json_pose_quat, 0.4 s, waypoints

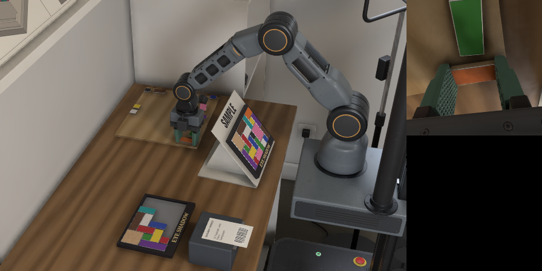R 543 -17 24, 0 0 -100, -100 9 0, 46. Base. Camera 110 1479 1111, 20 -80 -57, -97 -25 1
{"arm": {"position": [0.543, -0.017, 0.024], "rotation": [0.001, -0.674, 0.739, 0.000], "gripper": 0.046}, "base": [0.000, 0.000, 0.000]}

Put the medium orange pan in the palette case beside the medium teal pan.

{"arm": {"position": [0.543, -0.015, 0.047], "rotation": [0.001, -0.677, 0.736, 0.000], "gripper": 0.036}, "base": [0.000, 0.000, 0.001]}
